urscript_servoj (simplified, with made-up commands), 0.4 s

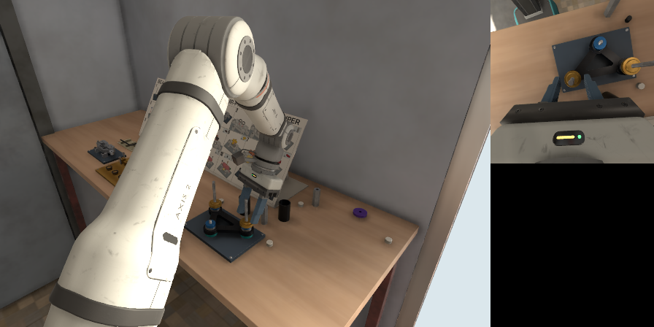R joints -16 44 89 12 69 23, 551 190 77, -39 9 -92, 23 97 0, 46. Torso joints 519. Base. Camera 46 -217 571, 68 56 -47, 63 -78 -1
servoj([-0.2860, 0.7625, 1.5483, 0.2132, 1.2033, 0.4014])
rq_move(148)
set_torso([0.519])
set_base([0.000, 0.000, 0.0000])

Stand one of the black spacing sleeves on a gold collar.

servoj([-0.2769, 0.7703, 1.4354, 0.0332, 1.0722, 0.1869])
set_base([0.000, 0.000, 0.0006])
